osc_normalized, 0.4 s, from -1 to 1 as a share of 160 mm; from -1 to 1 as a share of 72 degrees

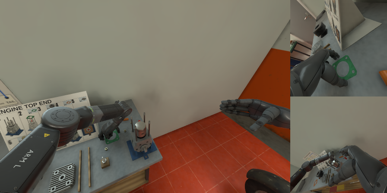R 282 -357 372, 0 99 -17, 100 -1 -7, 96, tips 15 -12 123, 21 106 124, 4 106 125, -13 107 122, -28 104 102. L 516 138 20, 0 0 -100, 28 -96 0, 85, tips 15 3 124, 24 -96 125, 6 -97 125, -10 -40 66, -21 -39 60. Base. Camera 77 -16 639, 79 -12 -61, -15 -99 0

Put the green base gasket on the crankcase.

[-0.002, 0.000, 0.000, 0.000, 0.000, 0.000, -1.00, 0.000, 0.000, 0.000, 0.000, 0.000, 0.000, 0.000, 0.000, 0.000, 0.000, 0.000, 0.000, 0.000, 0.000, 0.000, -0.002, -0.003, -0.042, 0.000, 0.000, 0.000, -0.76, 0.000, 0.000, 0.000, 0.000, 0.000, 0.000, 0.000, 0.000, 0.000, 0.000, 0.000, 0.000, 0.000, 0.000, 0.000, 0.000, 0.000, 0.000]
